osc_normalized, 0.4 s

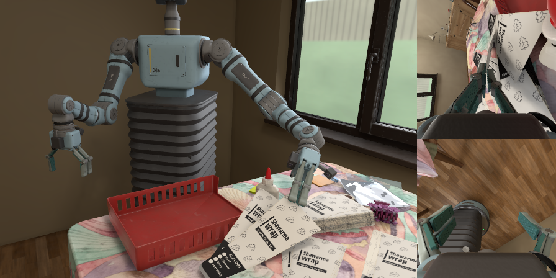R 454 -212 52, 0 0 -100, 0 -100 0, 120. L 532 523 97, 87 -15 -47, -49 -27 -83, 2. Camera 1290 485 466, -93 -24 -28, -25 97 1

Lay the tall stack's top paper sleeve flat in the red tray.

[0.000, 0.000, 0.000, 0.000, 0.000, 0.000, -1.00, 0.000, 0.003, 0.019, 0.000, 0.000, 0.000, 1.00]
